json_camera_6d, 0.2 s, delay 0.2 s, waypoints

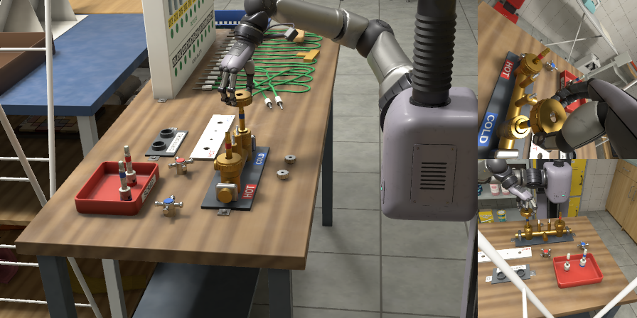R 3 -135 1486, 6 90 44, -64 37 -67, 46, tips 13 10 104, 21 69 105, 5 69 105, -9 36 47. Base. Camera 1495, -6 -89 -44
{"arm": {"position": [0.003, -0.135, 1.486], "rotation": [0.762, 0.248, -0.598, -0.645, 0.370, -0.669], "gripper": 0.046, "thumb": [0.013, 0.010, 0.104], "index": [0.021, 0.069, 0.105], "middle": [0.005, 0.069, 0.105], "ring": [-0.009, 0.036, 0.047]}, "base": [0.000, 0.000, 0.000]}

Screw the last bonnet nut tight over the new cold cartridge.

{"arm": {"position": [0.004, -0.108, 1.499], "rotation": [0.766, 0.243, -0.595, -0.640, 0.371, -0.673], "gripper": 0.032, "thumb": [0.014, 0.028, 0.102], "index": [0.019, 0.061, 0.105], "middle": [0.005, 0.060, 0.103], "ring": [-0.009, 0.037, 0.047]}, "base": [0.000, 0.000, 0.000]}
